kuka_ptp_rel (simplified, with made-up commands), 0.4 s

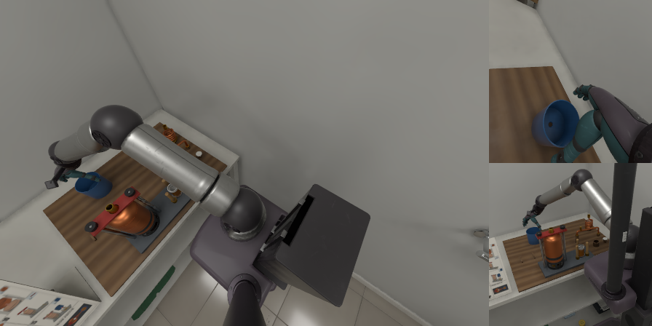R joints -9 62 17 60 -10 24 -15, 731 256 881, 2 -3 -100, 83 56 0, 96, tips 15 -23 117, 21 116 118, 4 118 119, -12 118 115, -28 115 95. Torso joints 678. Base. Camera -17 100 1548, 30 -42 -86, -81 -58 0

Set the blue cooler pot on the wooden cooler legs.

PTP_REL {A1 -0.06, A2 2.58, A3 -0.28, A4 0.21, A5 -0.21, A6 -2.74, A7 -0.30}
SET_thumb({thumb_x -0.1, thumb_y 11.1, thumb_z 7.0})
SET_index({index_x 0.0, index_y -14.5, index_z 7.7})
SET_middle({middle_x -0.1, middle_y -13.9, middle_z 6.8})
SET_ring({ring_x 0.1, ring_y -12.0, ring_z 6.9})
SET_little({little_x 0.1, little_y -11.4, little_z 8.3})
